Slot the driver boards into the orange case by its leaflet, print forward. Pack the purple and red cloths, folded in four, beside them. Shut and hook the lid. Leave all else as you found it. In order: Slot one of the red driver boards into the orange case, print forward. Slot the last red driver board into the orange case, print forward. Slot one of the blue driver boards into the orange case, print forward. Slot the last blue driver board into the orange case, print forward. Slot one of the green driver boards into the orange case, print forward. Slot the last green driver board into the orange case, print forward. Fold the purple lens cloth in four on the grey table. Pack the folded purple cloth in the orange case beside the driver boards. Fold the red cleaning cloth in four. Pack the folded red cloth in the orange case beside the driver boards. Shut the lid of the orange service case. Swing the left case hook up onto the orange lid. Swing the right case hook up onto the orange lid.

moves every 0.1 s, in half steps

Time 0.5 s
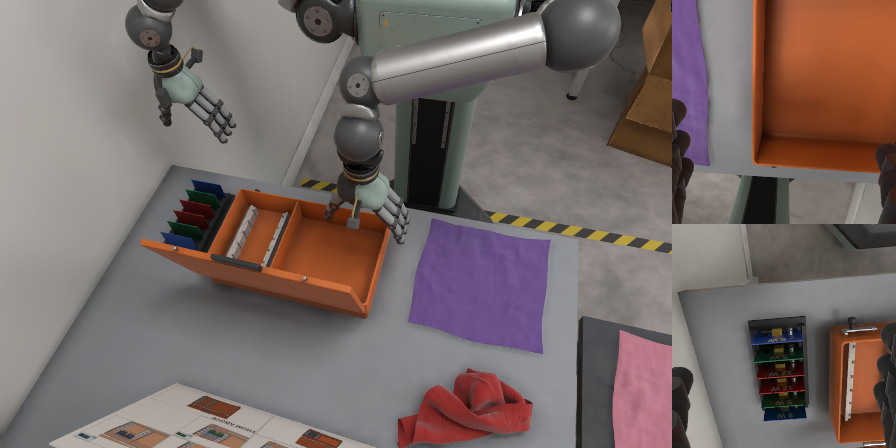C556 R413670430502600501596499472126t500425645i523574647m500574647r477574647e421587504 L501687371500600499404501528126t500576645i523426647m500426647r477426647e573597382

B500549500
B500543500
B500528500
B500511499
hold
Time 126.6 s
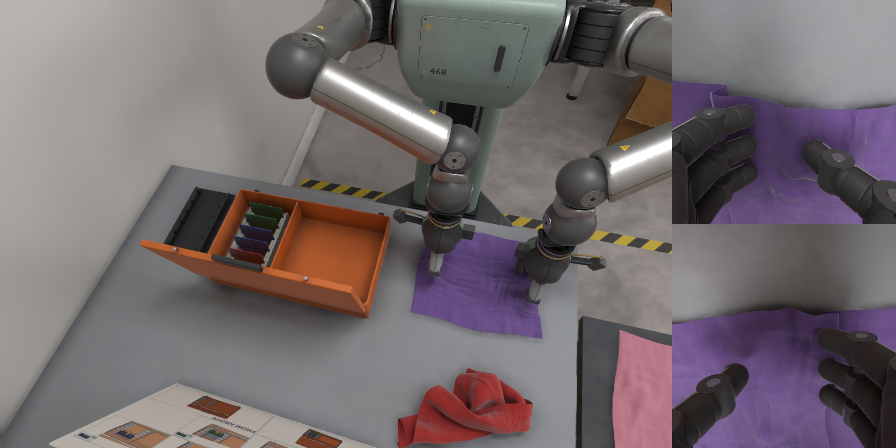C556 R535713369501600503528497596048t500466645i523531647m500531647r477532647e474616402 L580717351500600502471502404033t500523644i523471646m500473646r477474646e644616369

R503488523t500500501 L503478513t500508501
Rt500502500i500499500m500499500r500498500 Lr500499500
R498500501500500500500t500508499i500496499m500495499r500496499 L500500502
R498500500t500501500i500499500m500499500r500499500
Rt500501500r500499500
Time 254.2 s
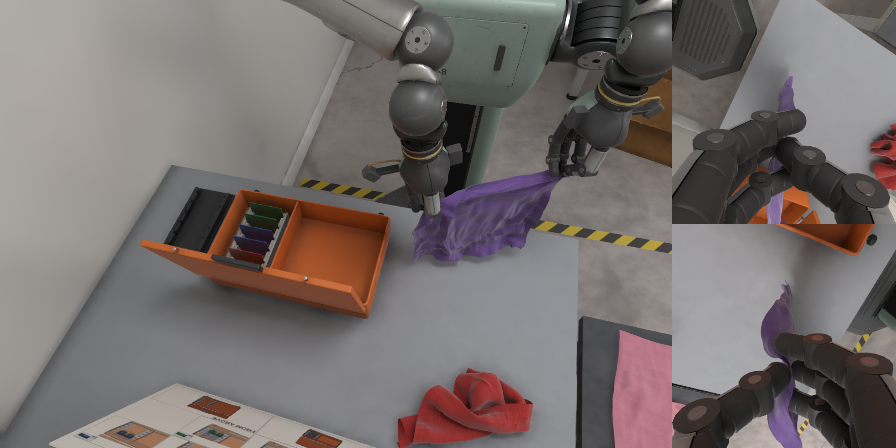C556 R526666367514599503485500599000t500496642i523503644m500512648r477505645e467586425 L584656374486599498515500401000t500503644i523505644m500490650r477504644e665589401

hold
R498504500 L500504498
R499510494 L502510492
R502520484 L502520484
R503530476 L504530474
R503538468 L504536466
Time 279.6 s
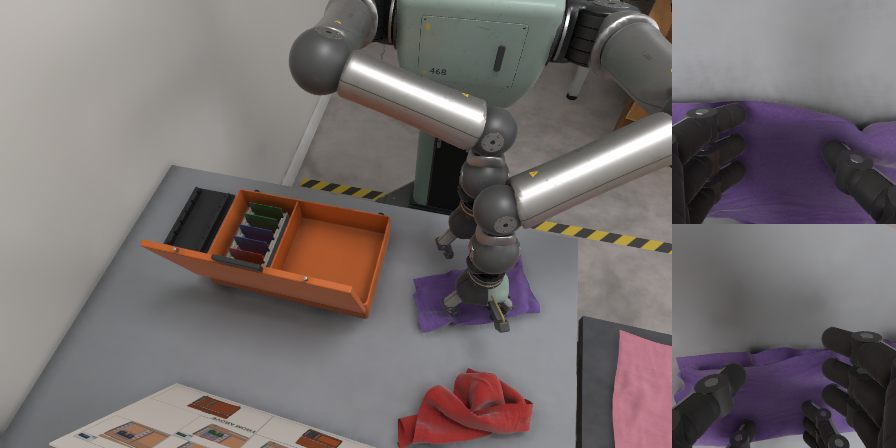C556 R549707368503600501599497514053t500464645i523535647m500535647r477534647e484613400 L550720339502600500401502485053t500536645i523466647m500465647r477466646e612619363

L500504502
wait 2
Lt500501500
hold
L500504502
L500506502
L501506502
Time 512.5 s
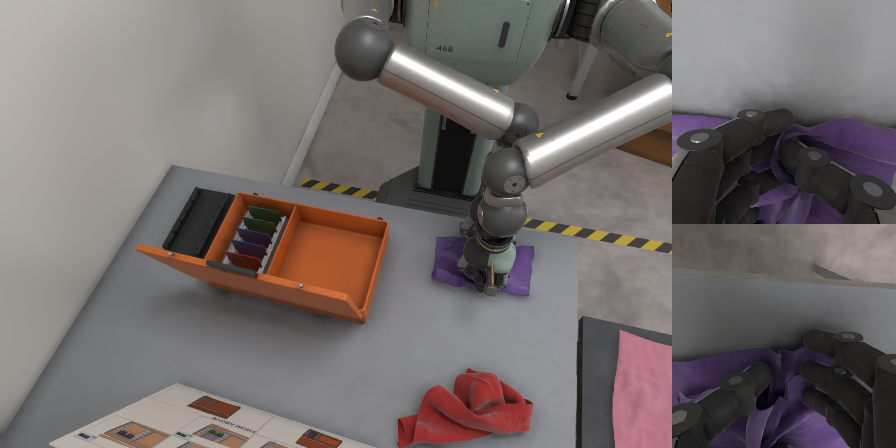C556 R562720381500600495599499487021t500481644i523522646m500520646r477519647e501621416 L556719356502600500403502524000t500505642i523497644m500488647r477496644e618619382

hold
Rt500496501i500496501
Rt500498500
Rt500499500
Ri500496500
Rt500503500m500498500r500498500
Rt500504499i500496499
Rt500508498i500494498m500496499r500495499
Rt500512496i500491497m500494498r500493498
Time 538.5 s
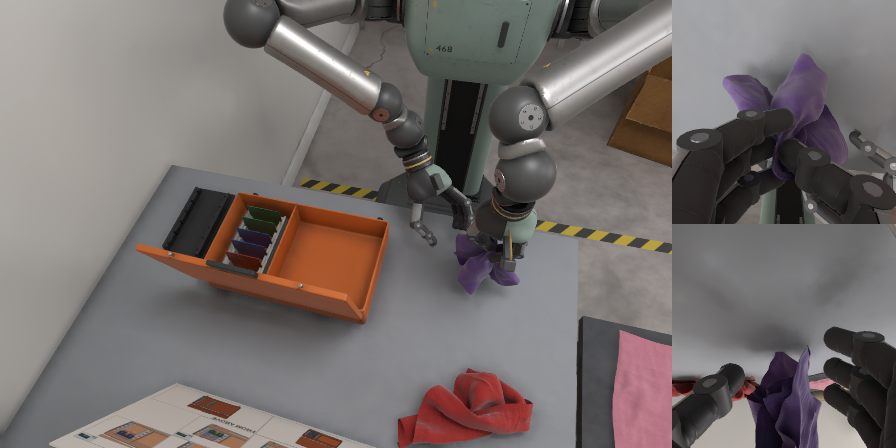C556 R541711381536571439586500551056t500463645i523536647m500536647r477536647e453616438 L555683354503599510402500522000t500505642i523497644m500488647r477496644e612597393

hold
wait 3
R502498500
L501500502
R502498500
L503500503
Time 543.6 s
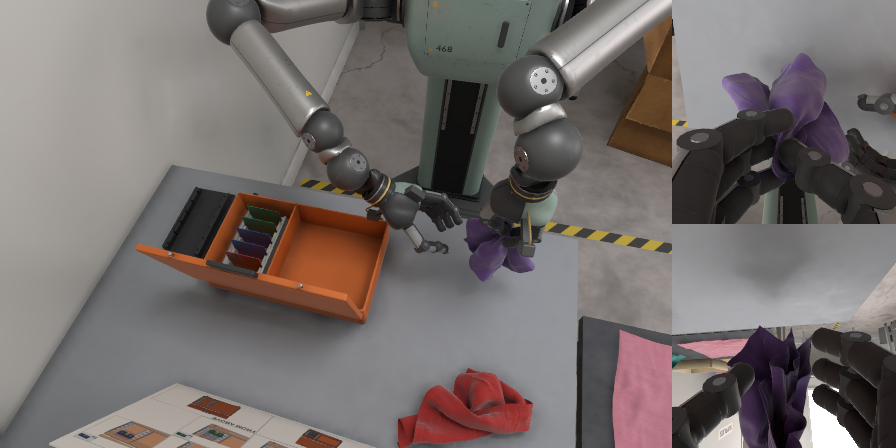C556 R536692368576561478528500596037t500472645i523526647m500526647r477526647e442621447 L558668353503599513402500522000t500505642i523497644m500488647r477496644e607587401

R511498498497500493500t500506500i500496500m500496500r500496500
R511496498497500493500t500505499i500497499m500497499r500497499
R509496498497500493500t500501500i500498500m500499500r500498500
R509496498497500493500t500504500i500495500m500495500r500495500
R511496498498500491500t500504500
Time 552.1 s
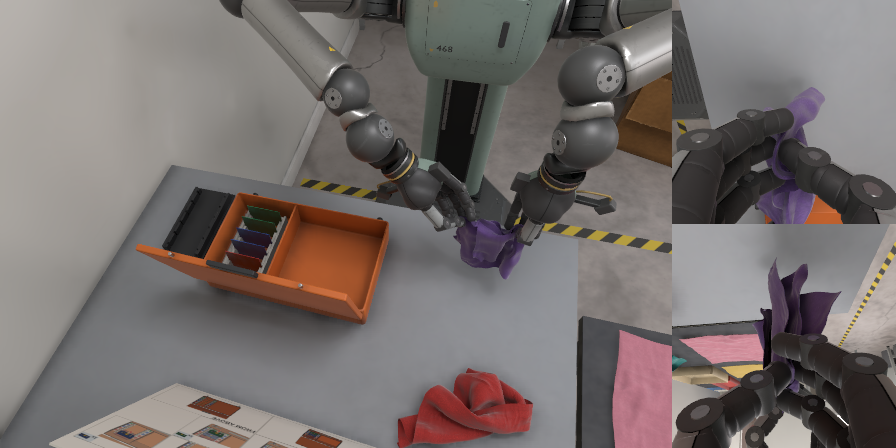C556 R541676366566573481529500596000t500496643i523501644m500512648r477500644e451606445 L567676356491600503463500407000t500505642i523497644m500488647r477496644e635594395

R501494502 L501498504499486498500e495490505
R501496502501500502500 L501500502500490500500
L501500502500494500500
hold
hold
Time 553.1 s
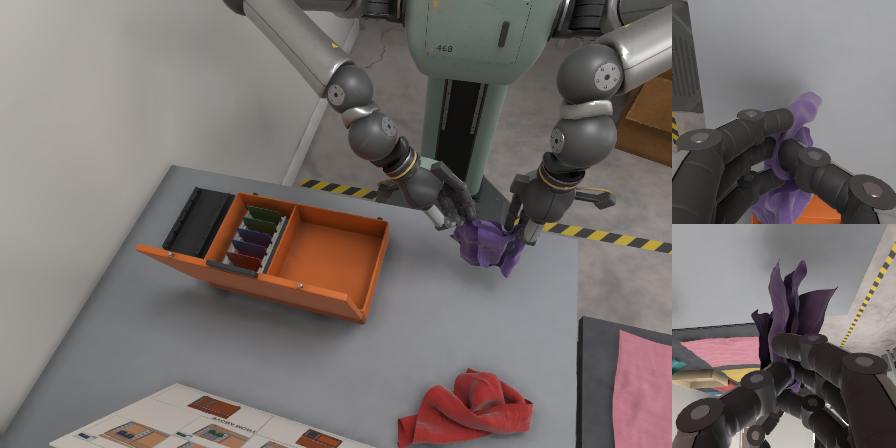C556 R541676366564574481529500596000t500496643i523501644m500512648r477500644e452605445 L567676357492600502471500404000t500505642i523497644m500488647r477496644e635593396

hold
hold
R501498504 L501498504
R503498507 L503498507
R504500509500500502500 L504500511
R505502514501500504500 L503502513
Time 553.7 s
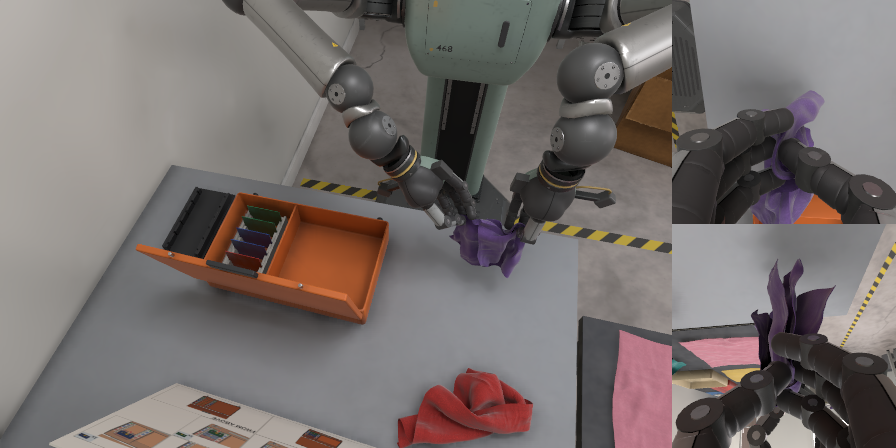C556 R541676367564575481529500596000t500496643i523501644m500512648r477500644e452604445 L567676358492600503471500404000t500505642i523497644m500488647r477496644e636593396

R506502518501500504500 L504504517
R506502520501500506500 L508504520
R507504522503500507500 L509506523
R511508525503498507500 L508508527
R511510525502500509500 L508512528e510502502
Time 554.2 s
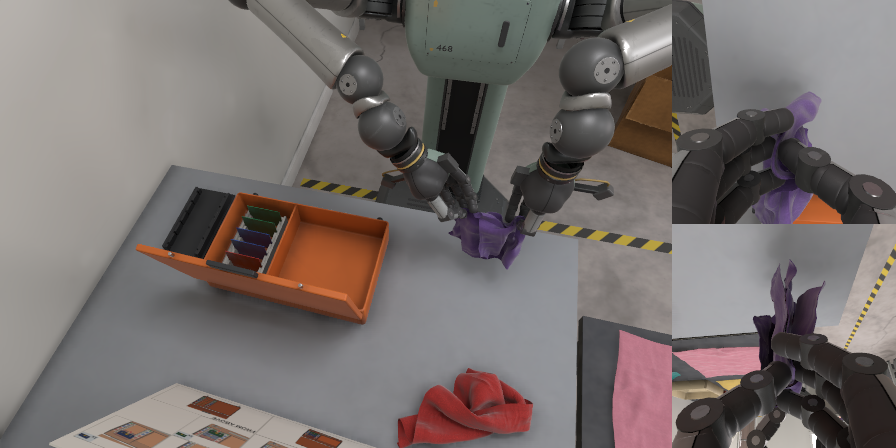C556 R542678372560578482528500596000t500496643i523501644m500512648r477500644e453602446 L569678363492600502471500404000t500505642i523497644m500488647r477496644e640594397

R510512527504500511500 L508514528500500498500
R510514527504500511500 L508516527
R511518525504500511500 L508518527
R508520520504500511500 L507520522
R507520516504500511500e525486489 L505522515498500500500
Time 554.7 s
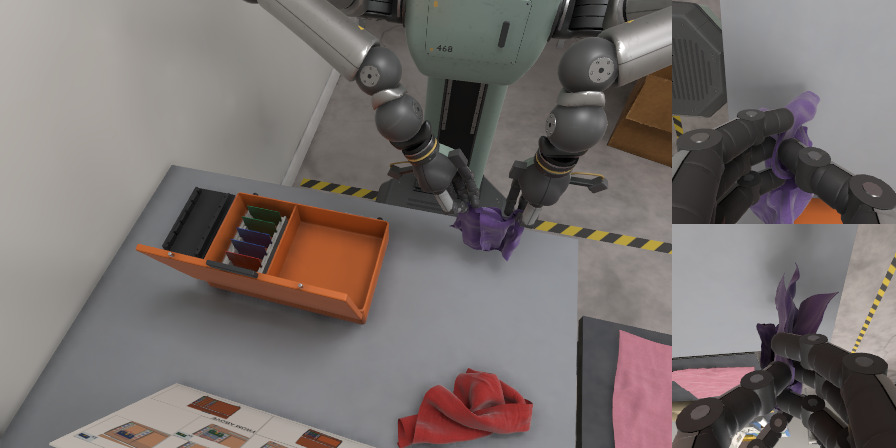C556 R545682378551585485529500596000t500496643i523501644m500512648r477500644e457599445 L571683369493600503471500404000t500505642i523497644m500488647r477496644e644595397

R504522511503500513500 L504524511
R503522507503500513500 L503524507
R501526504504500511500 L499526504
R502530500504500509500 L498530500
R500532498502500509500 L499532498
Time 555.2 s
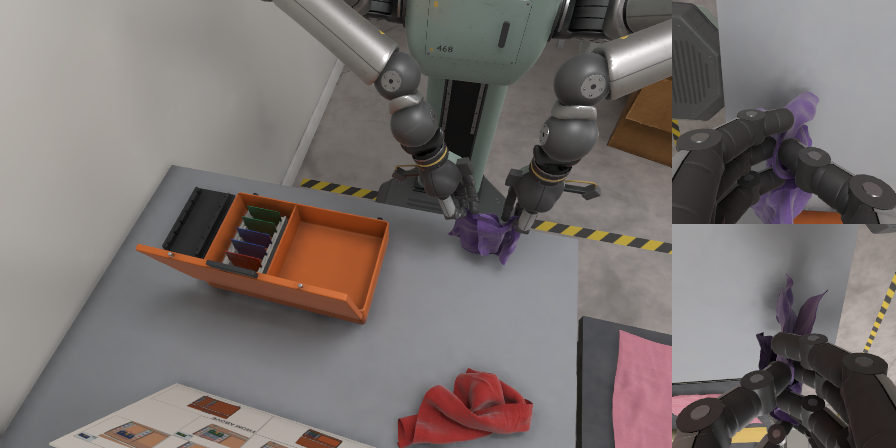C556 R545690380542590488529500596000t500496643i523501644m500512648r477500644e464597441 L571691370493600502471500404000t500505642i523497644m500488647r477496644e644599395

R500532498502500509500 L499532498
R499530498502500509500 L499530496
R499528496502500509500 L497528495
R498528491503500507500 L496526491e482508490
R496526489501500506500 L496526489500500498500
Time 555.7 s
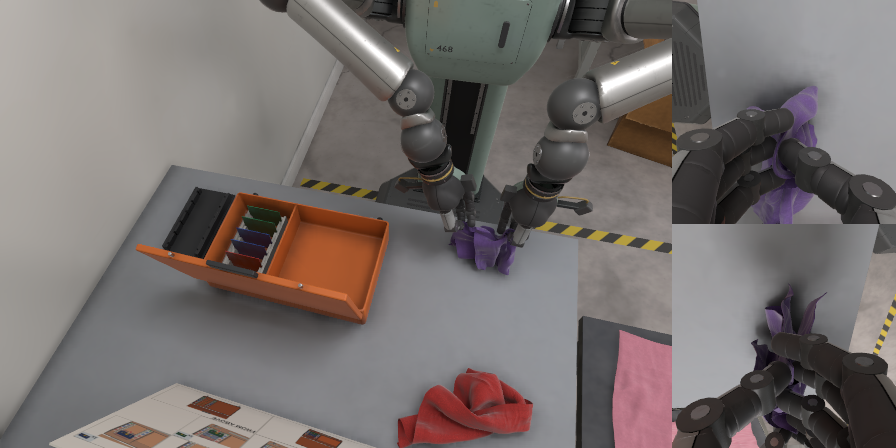C556 R545698378535593490529500596000t500496643i523501644m500512648r477500644e470599435 L571699368493600502471500404000t500505642i523497644m500488647r477496644e642603392

R493526484501500506500 L493524484
R493524484501500504500 L493522484498500500500
R496514491 L496512489
R499502498 L499502498
hold
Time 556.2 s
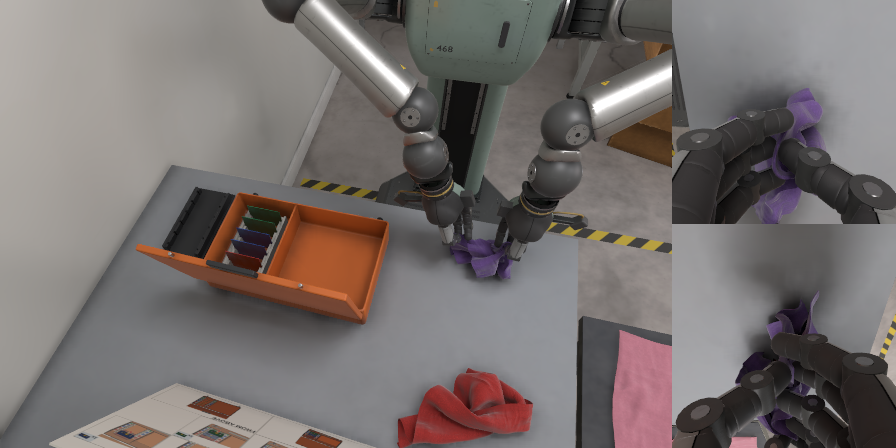C556 R544703374532594491528500596000t500496643i523501644m500512648r477500644e473601432 L570704365494600502471500404000t500505642i523497644m500488647r477496644e639605390

hold
hold
hold
hold
R498498501 L498498501
hold
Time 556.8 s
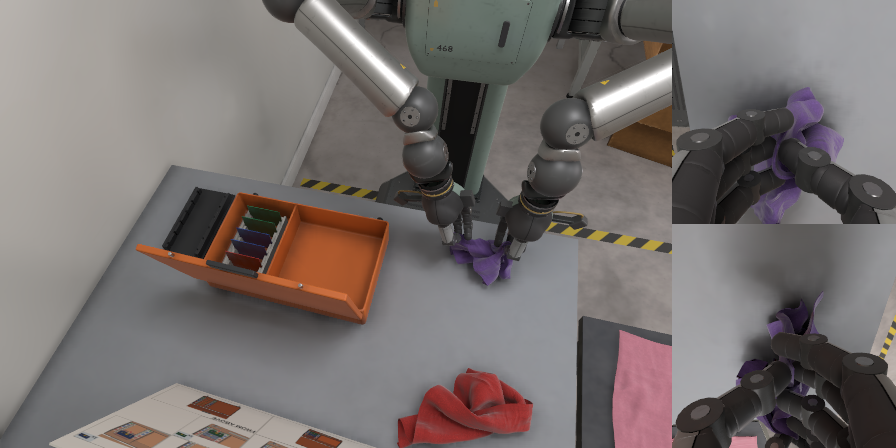C556 R543703374532594490528500596000t500496643i523501644m500512648r477500644e473601432 L569704365494600501471500404000t500505642i523497644m500488647r477496644e639605390

hold
hold
R497508493501500502500 L498508491500500498500
R494518482501500506500 L494518482
R491524475501500506500 L491522475
R492522473501500504500e527512482 L491520475
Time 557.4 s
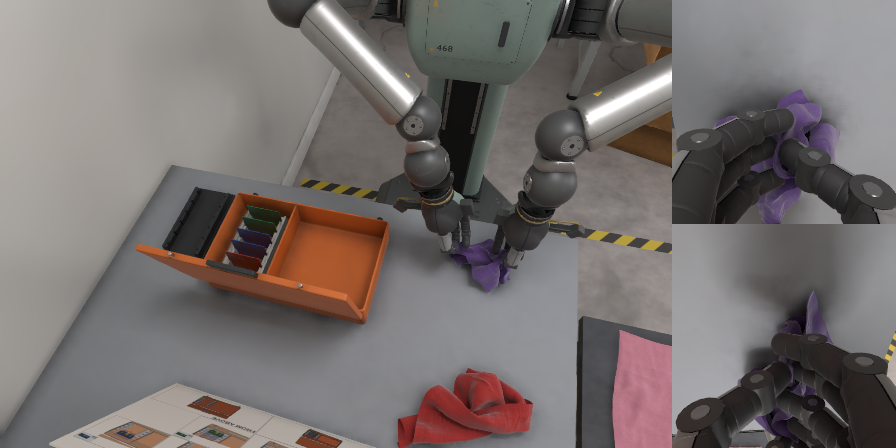C556 R542707371529595491528500596000t500496643i523501644m500512648r477500644e476603429 L568707361495600502471500404000t500505642i523497644m500488647r477496644e636607388

R491518475501500504500 L491518477
R493514478501500506500 L493516478498500500500
R493514478 L491514475
R491516475501500504500e515526481 L491516475
R490516473e511532480 L491518475
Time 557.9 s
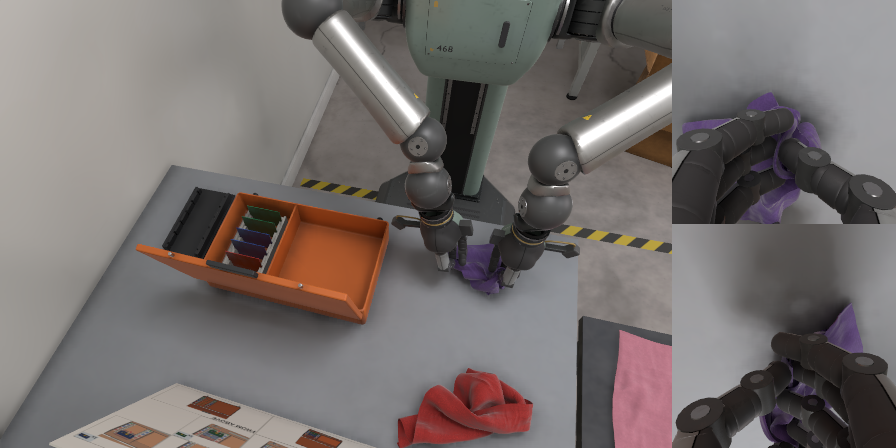C556 R540711363525597493529500596000t500496643i523501644m500512648r477500644e481607425 L566712354495600501471500404000t500505642i523497644m500488647r477496644e630610386

R490514473499500504500e513530480 L492516473
R490510473499500504500e518522484 L490512473
R492510473501500504500 L490508473
R490506471 L490506473
R490504471500500502500 L490504473e480526489
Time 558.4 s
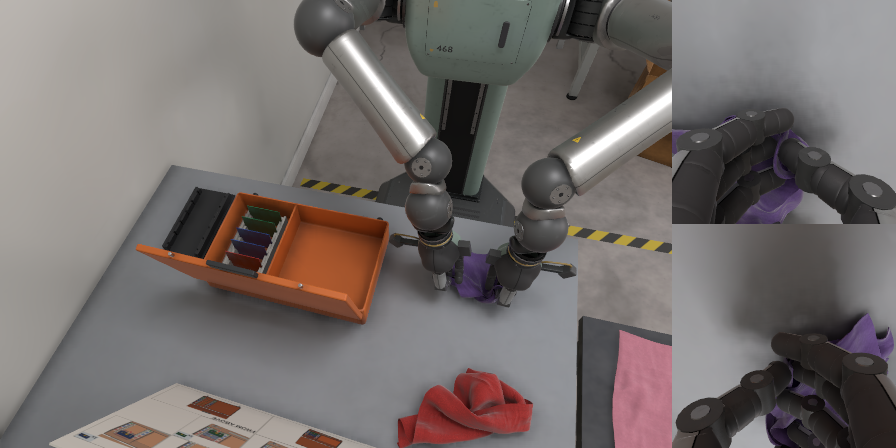C556 R538715355522597494528500596000t500496643i523501644m500512648r477500644e486612421 L564716346495600501471500404000t500505642i523497644m500488647r477496644e625613384

R490502473500500502500e516526485 L490502473
R490502473500500502500e516528485 L490500473
R490502473500500502500e520524486 L489500475
R491498475 L491500475
R493498478 L493500478
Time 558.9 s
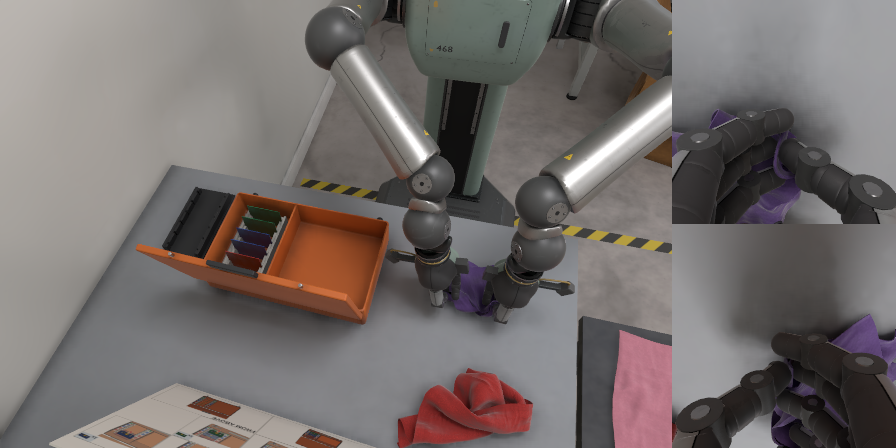C556 R536715347521598494528500596000t500496643i523501644m500512648r477500644e490617419 L562716338495600501471500404000t500505642i523497644m500488647r477496644e619617382

R492498480500500502500 L492498482
R493498484e517522490 L493498484
R495498486e512524491 L495498486
R494500490 L496498489
R496500493 L496498491
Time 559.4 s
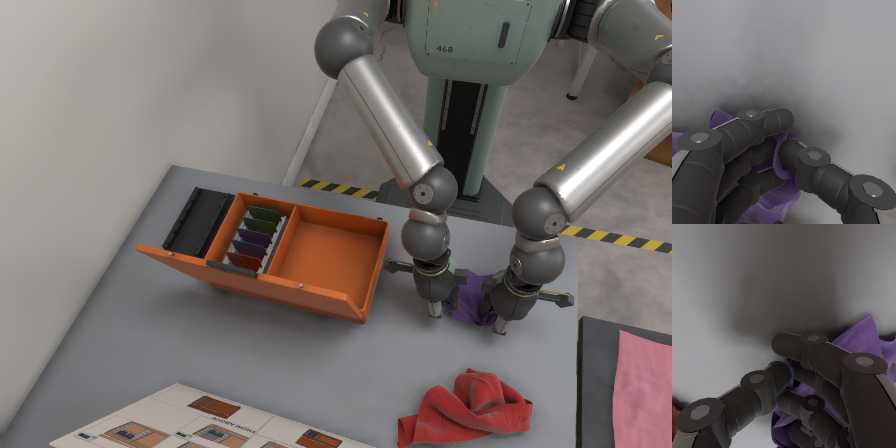C556 R534716342520598494528500596000t500496643i523501644m500512648r477500644e493620417 L560717333495600501471500404000t500505642i523497644m500488647r477496644e615619382

R497498495
L498498500
hold
hold
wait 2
R500496502 L501496502
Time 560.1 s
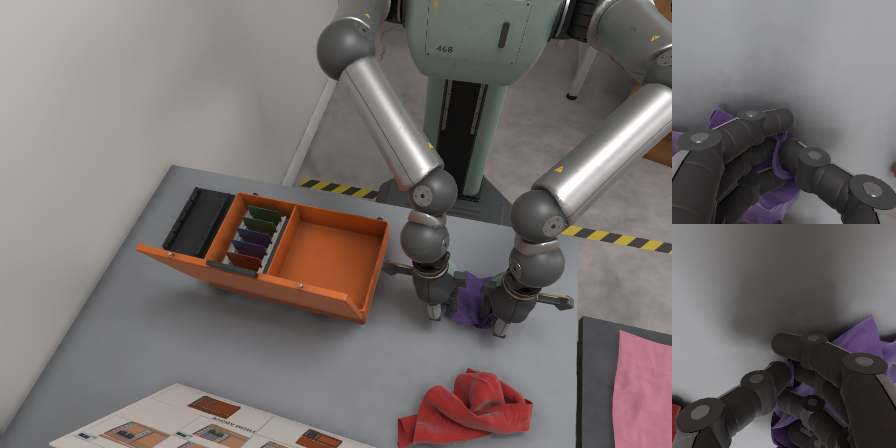C556 R534716341520598494528500596000t500496643i523501644m500512648r477500644e494621417 L560717332495600501471500404000t500505642i523497644m500488647r477496644e614619382

R499492504 L501492502
R501486506 L501486504
R501480506 L501480506
R501474506500500498500 L500474508
R502468511 L502468511
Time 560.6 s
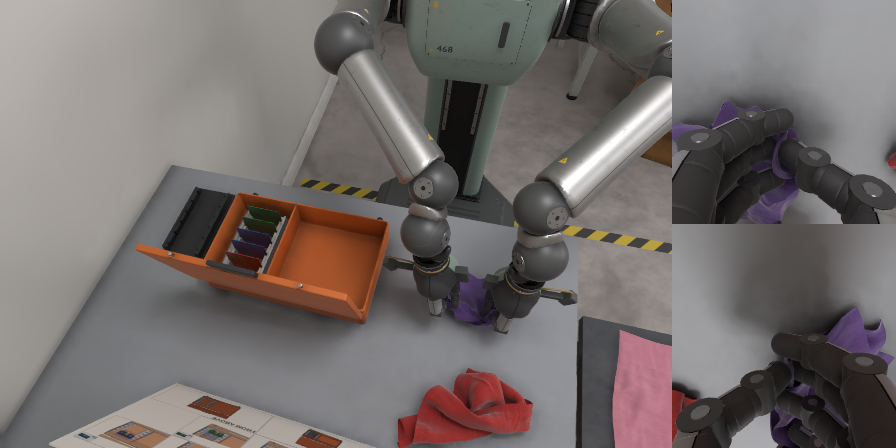C556 R534711342521598494528500596000t500496643i523501644m500512648r477500644e493618417 L560712333495600501471500404000t500505642i523497644m500488647r477496644e615617383

R501464513499500498500 L503464513
R503462515499500498500 L503460513
R503460515 L503460513
R503460515500500498500 L505462515
R504464517501500496500 L504462517
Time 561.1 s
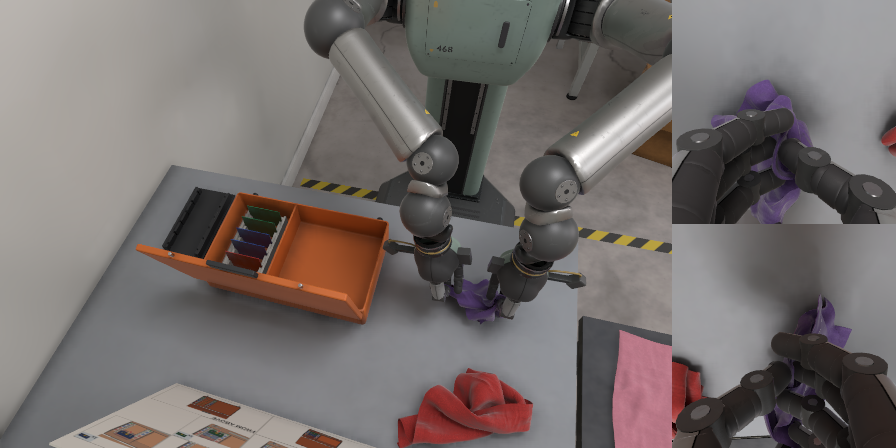C556 R535701345523597493528500596000t500496643i523501644m500512648r477500644e490612420 L561702336495600501471499404000t500505642i523497644m500488647r477496644e618611385

R504464519499500496500 L504464519502500500500
R501464521499500496500 L503464521
R501464523499500494500 L503464521
R502464525497500493500 L503462523500500502500
R502466527497500495500 L502464527
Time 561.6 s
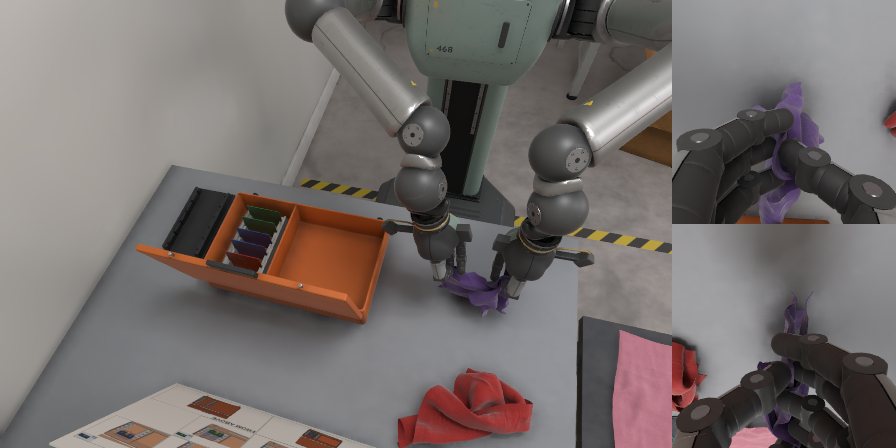C556 R536692351527596492528500596000t500496643i523501644m500512648r477500644e483606425 L562693341494600502471500404000t500505642i523497644m500488647r477496644e622605387

R500466529499500496500 L501466529501500502500
R499468531499500494500 L501468529
R499468531499500494500 L501468531
R499470533499500494500 L499470533
R497474532499500494500 L499472531501500502500
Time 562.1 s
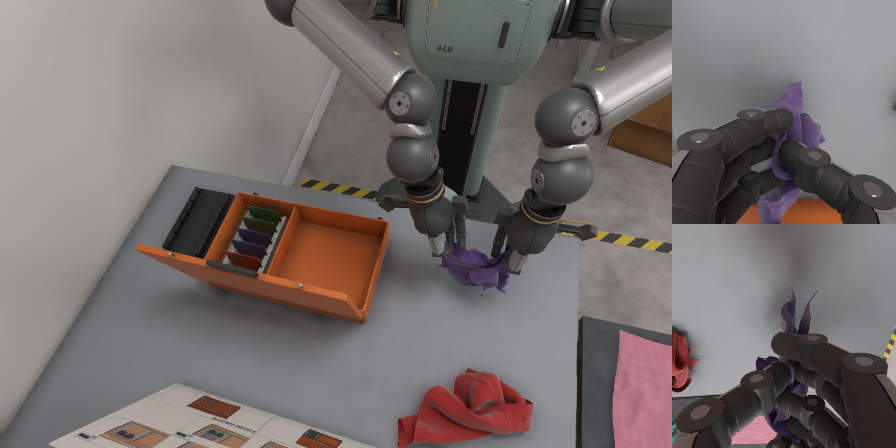C556 R536684359532594491529500596000t500496643i523501644m500512648r477500644e474602431 L562685349493600502471500404000t500505642i523497644m500488647r477496644e627601390

R497476532497500493500 L499474533e514486509
R497476532497500493500 L499478533501500502500e514486509
R494478534499500494500 L497478532501500504500
R492480535499500494500 L494480536
R489482537497498493500 L491480537501500502500
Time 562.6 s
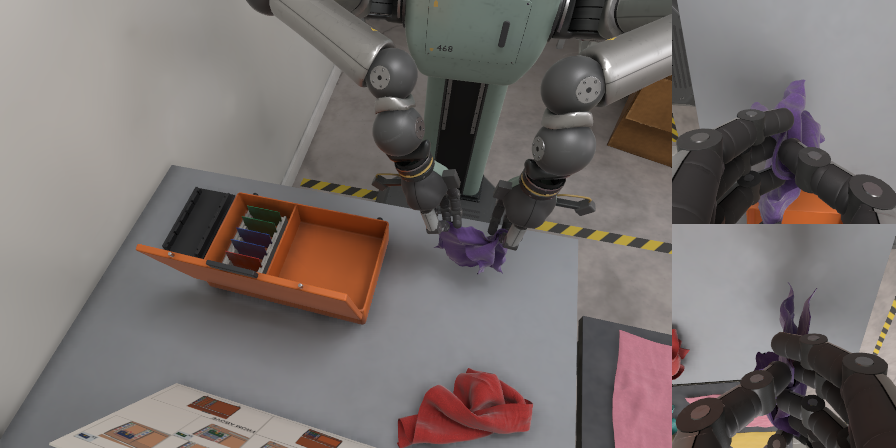C556 R534678367537592489528500596000t500496643i523501644m500512648r477500644e464601438 L561679358490599503471500404000t500505642i523497644m500488647r477496644e632598392

R490484535497498493500 L492482535501500502500e507486512
R491486531499500494500e471498526 L491486531501500504500e505480515
R492488527499500496500 L494490527
R493492523499500496500 L495492521
R496496516 L497494514
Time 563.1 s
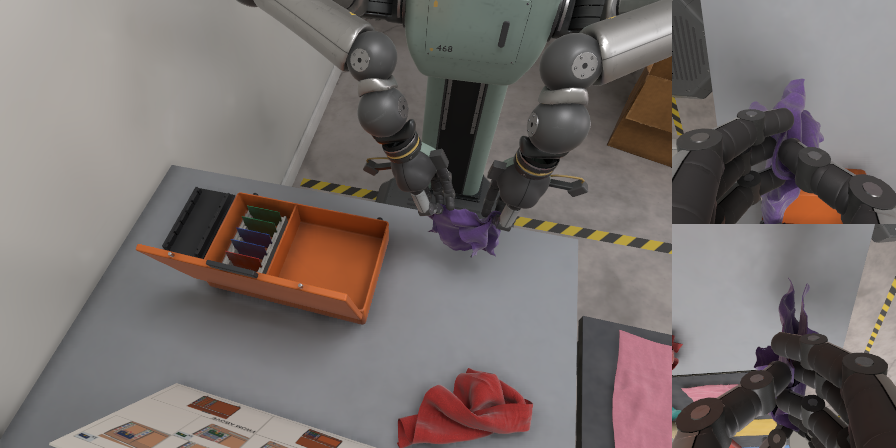C556 R532676374542590488528500596000t500496643i523501644m500512648r477500644e456601445 L558676365487599504471500404000t500505642i523497644m500488647r477496644e634594395

R498498510 L498496510
hold
hold
hold
hold
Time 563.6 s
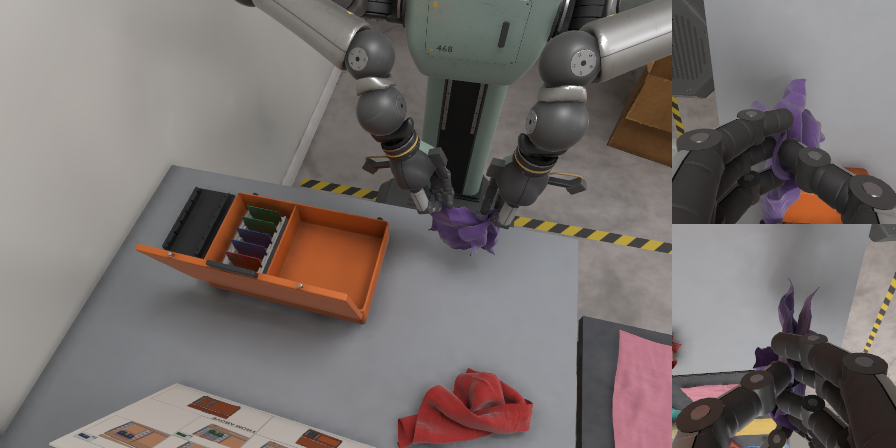C556 R531676375542590488528500596000t500496643i523501644m500512648r477500644e455601445 L558676365487599504471500404000t500505642i523497644m500488647r477496644e635594396

R500498502
hold
hold
hold
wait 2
R500498500 L500498500
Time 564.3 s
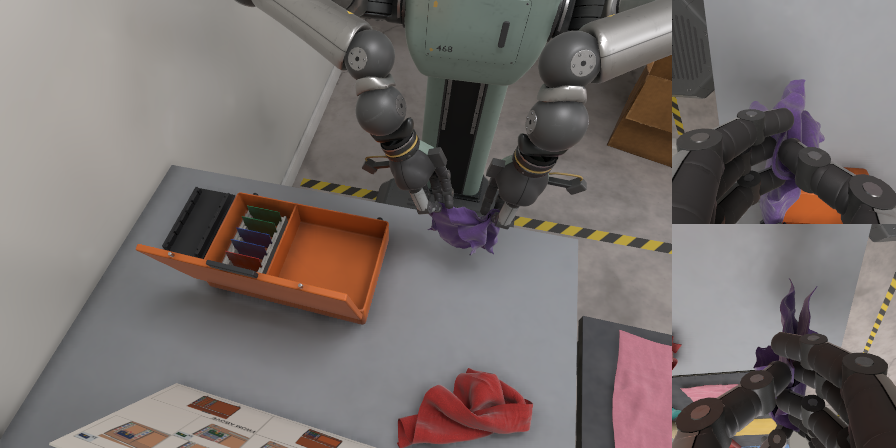C556 R531676375542590488528500596000t500496643i523501644m500512648r477500644e455601445 L558676365487599504471500404000t500505642i523497644m500488647r477496644e635594396

R500498498 L500498498
R499498494 L499500494
R500500490 L498500489
R499500485500500502500 L497498485
R498500481 L498498481
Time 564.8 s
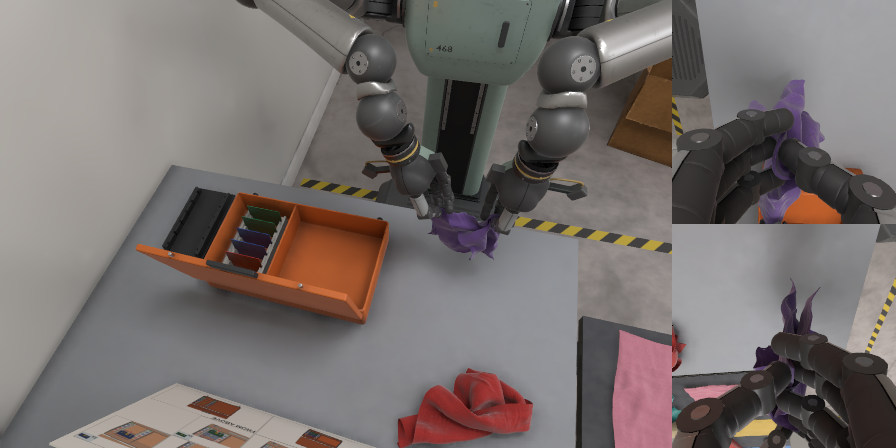C556 R531676371541590488528500596000t500496643i523501644m500512648r477500644e457601444 L558676362487599504471500404000t500505642i523497644m500488647r477496644e633594395

R499500477500500502500 L499500477
R498500473 L498502475
R497502470501500502500 L496502472498500500500
R497504469501500504500 L497504469499500498500
R498504467 L498506467
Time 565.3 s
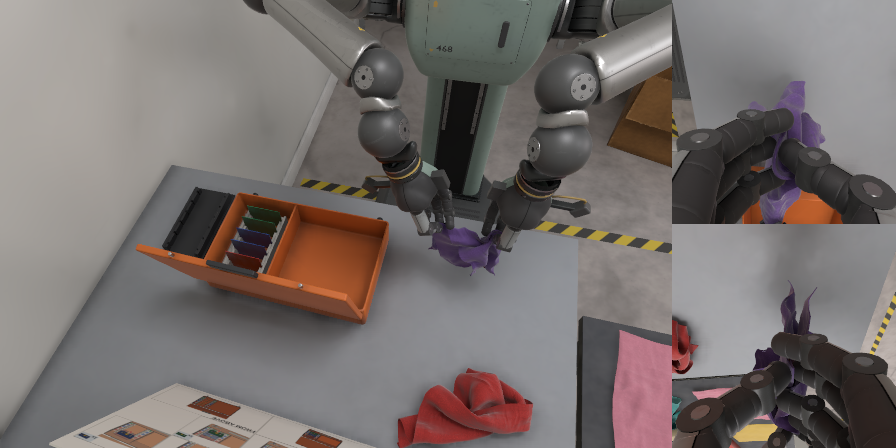C556 R530677363539591489528500596000t500496643i523501644m500512648r477500644e462601439 L557677354489599504471500404000t500505642i523497644m500488647r477496644e628595394

R498506465499500504500 L496506464
R498508467501500504500 L496506466498500500500
R497510469501500504500 L497508469499500498500
R497510470499502504500 L497510470
R496510472499500504500 L496512474499500498500
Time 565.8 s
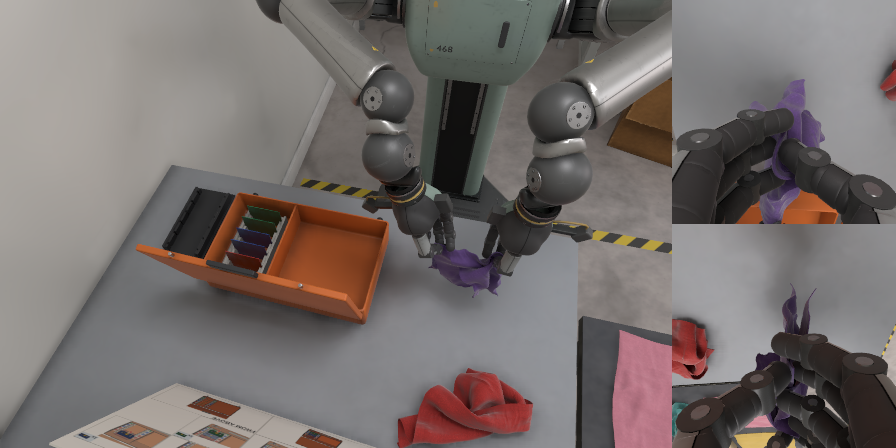C556 R530679354536593489528500596000t500496643i523501644m500512648r477500644e470602433 L556680344490599503471500404000t500505642i523497644m500488647r477496644e621597392

R497512477501500504500 L497512479
R498512481501500504500 L498514481499500498500
R498512483499500504500 L498514483
R497514487499500504500 L497514487
R496518489 L498518489498500500500
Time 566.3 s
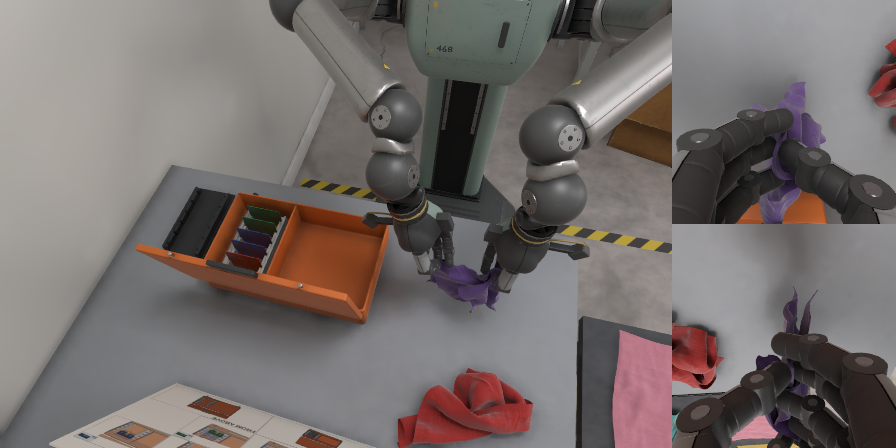C556 R529683348533594490528500596000t500496643i523501644m500512648r477500644e476604429 L555684339491600503471500404000t500505642i523497644m500488647r477496644e616600390

R498522491501500504500 L498522489499500498500
R497528493 L498528491
R497532493 L497532493
R497536495501500502500 L499534496498500500500
R499536498501500504500 L499536498
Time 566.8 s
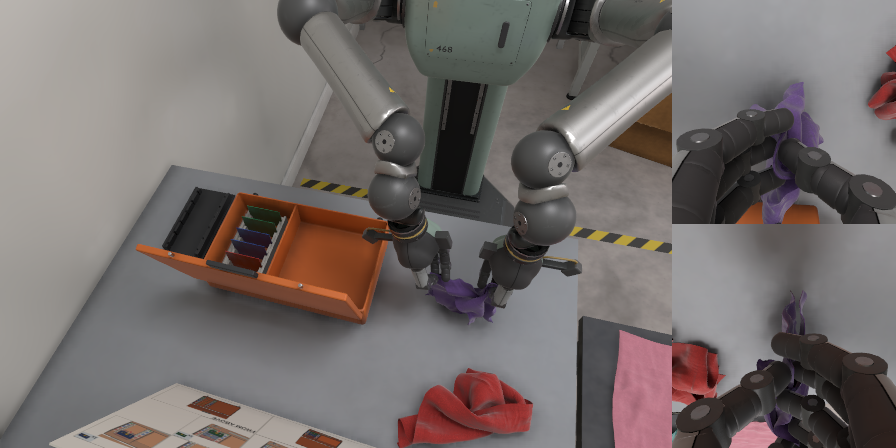C556 R528692346531595491528500596000t500496643i523501644m500512648r477500644e479608425 L555693336493600502471500404000t500505642i523497644m500488647r477496644e613604388

R501532502 L501534504
R501528504500502502500 L501526506499500498500
R499514504 L501514506
R499504504
hold
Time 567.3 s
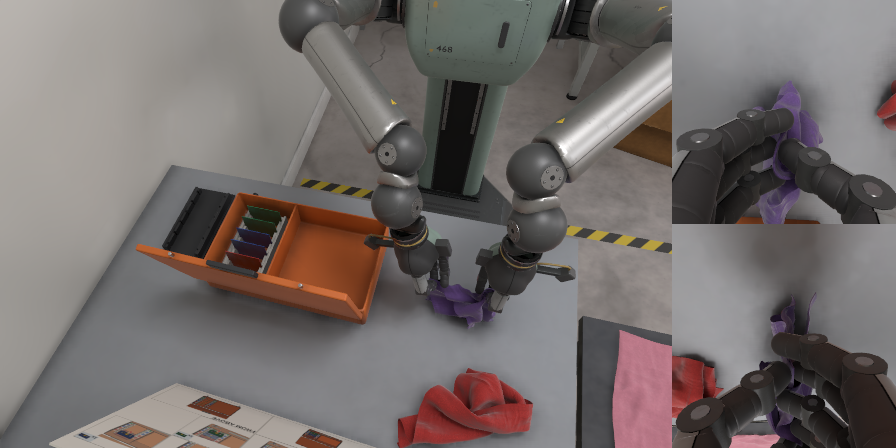C556 R528697346529595491529500596000t500496643i523501644m500512648r477500644e479611424 L555698337494600501471500404000t500505642i523497644m500488647r477496644e613607387

hold
hold
hold
R502510511501500502500 L502510509e496502499
R504522517 L504522517
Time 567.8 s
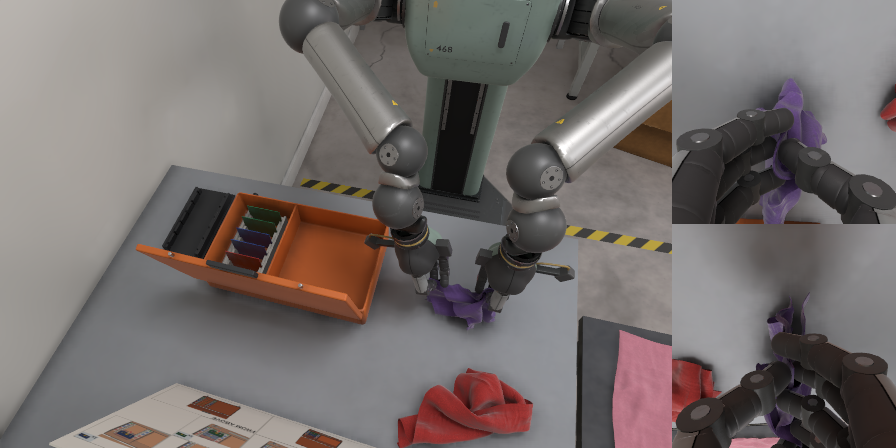C556 R528699347528596492529500596000t500496643i523501644m500512648r477500644e479611424 L555699338494600501471500404000t500505642i523497644m500488647r477496644e614607387

R509528523e499506498 L507526522
R508526527500500502500e496504499 L510526527
R510522529499500504500 L509524531500500498500
R511522531 L509522531
R509520533501500502500 L509520531
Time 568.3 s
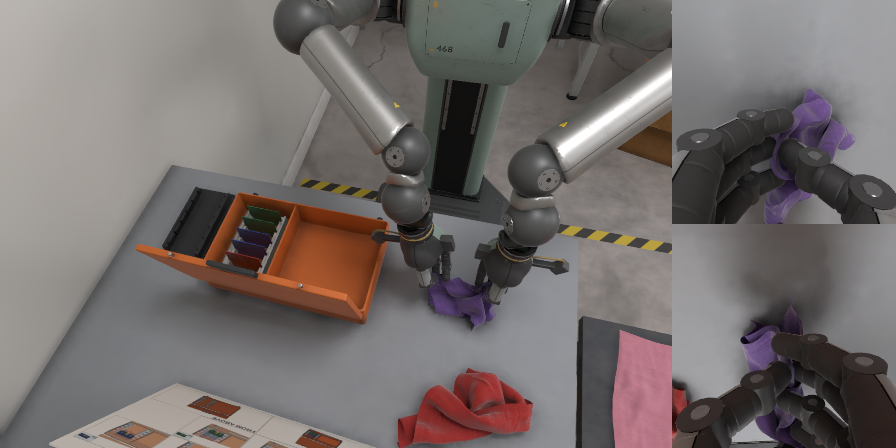C556 R531706354526596492529500596000t500496643i523501644m500512648r477500644e477612425 L558706345495600502471500404000t500505642i523497644m500488647r477496644e619609386

R509520531 L509520531
R510518529501500502500 L510520529
R509518531 L507520530
R509516531 L507518530
R509516531 L509516531
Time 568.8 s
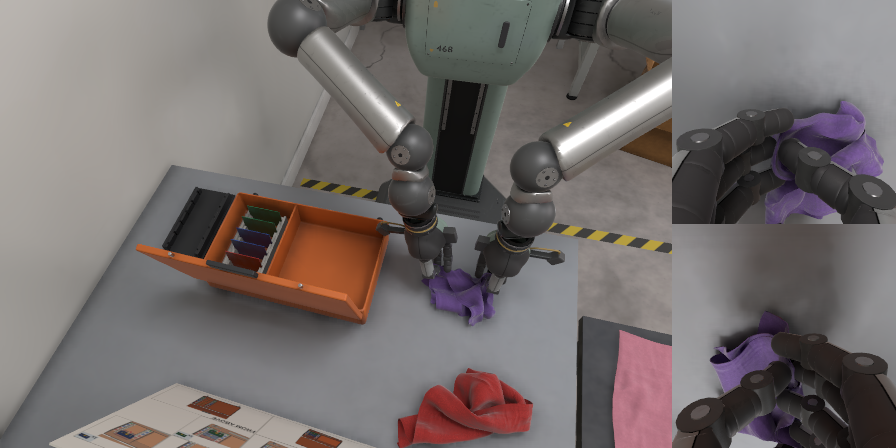C556 R533711362525597493529500596000t500496643i523501644m500512648r477500644e474613425 L560712352495600502471500404000t500505642i523497644m500488647r477496644e624611385

R509514533501500502500 L511514531
R509512533 L511512531
R511510533 L511510533
R510508535 L509508533
R510504535 L509504533
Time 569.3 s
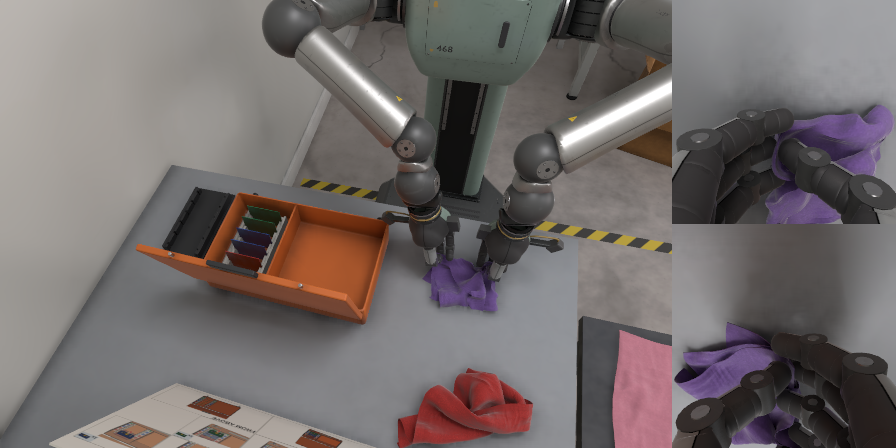C556 R535715370523597493529500596000t500496643i523501644m500512648r477500644e471614426 L562716361495600502471500404000t500505642i523497644m500488647r477496644e629612385

R509500533 L509502533
R509500531 L509500531e507494504
R510500529e499492504 L510500529
R506500526e500494502 L508498527
R507498522 L507500524
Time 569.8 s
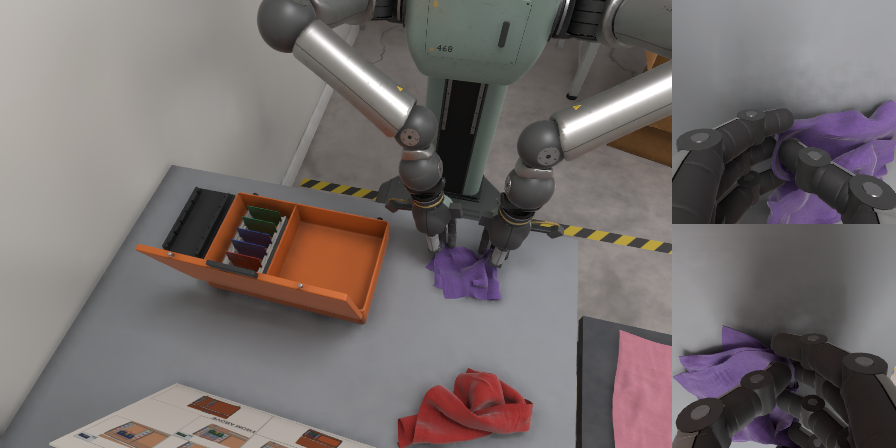C556 R538715378523597493529500596000t500496643i523501644m500512648r477500644e469612428 L565716368495600501471500404000t500505642i523497644m500488647r477496644e632611386

R506498520 L506500520
R504500517 L504500517
R503500513 L503498515
R503498513 L503498513
R502498509
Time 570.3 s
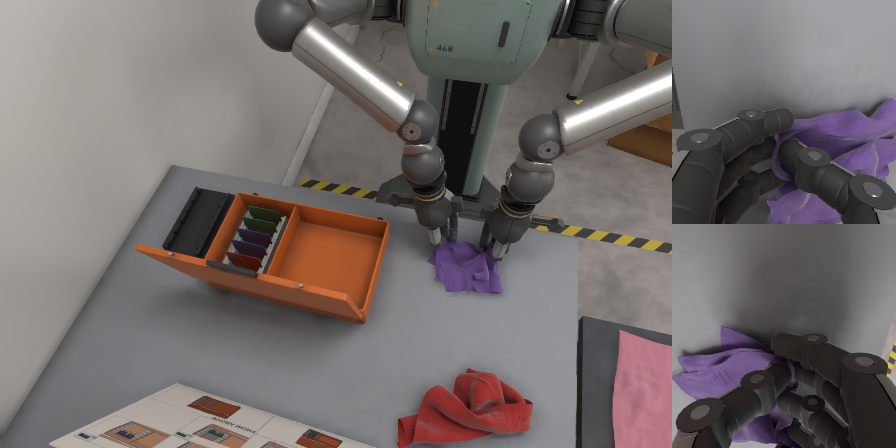C556 R539715381523597493529500596000t500496643i523501644m500512648r477500644e468612428 L566716372495600502471500404000t500505642i523497644m500488647r477496644e634611386

R501498506 L501498506
L501498504
hold
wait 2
R501502502t500508496i500501500m500488496r500501500 L500502502t500495498i500499500m500508498
R501506502t500503498i500503501m500491497r500503501 L500506502t500499500i500496501m500505499r500497501
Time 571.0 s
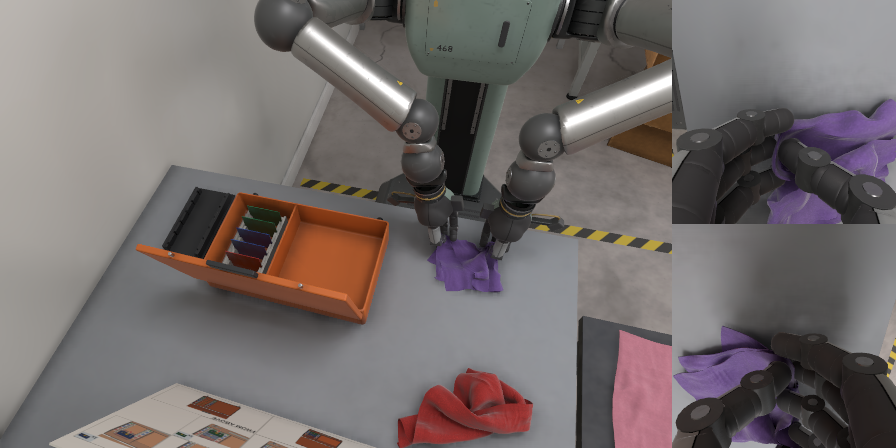C556 R539715382523597493528500596000t500496643i523501644m500512648r477500644e468612428 L566716372495600502471500404000t500505642i523497644m500488647r477496644e634611386

Rt500494501i500509502m500497498r500509502 Lt500509502i500490502m500499500r500491502
Rt500488501i500513502m500503498r500514502 Lt500514502i500486502m500494499r500486502
Rt500483501i500514501m500507498r500515501 Lt500515502m500493499
Rt500486501i500510501r500511501 Lt500510501m500494500r500493501
Rt500493501 Lt500504501m500497501
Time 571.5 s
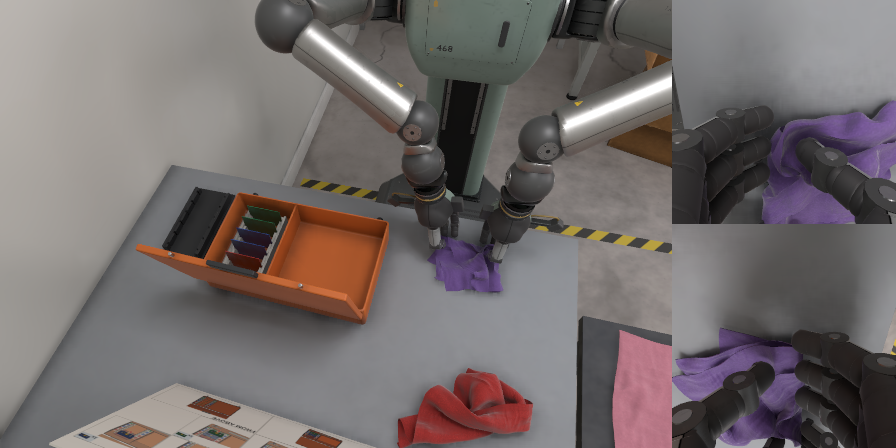C556 R539716382523597493528500596017t500482645i523516646m500517646r477516646e468613428 L566717372495600502471500404019t500519645i523483646m500483646r477483646e634611386

Rt500498500m500501500 L500500502
Rr500501500
Rt500498500i500502500m500502501r500502500 Lt500502500i500498500m500499500r500498500
Rt500495500i500505500m500505501r500505500 Lt500505500i500495500m500496500r500495500
hold
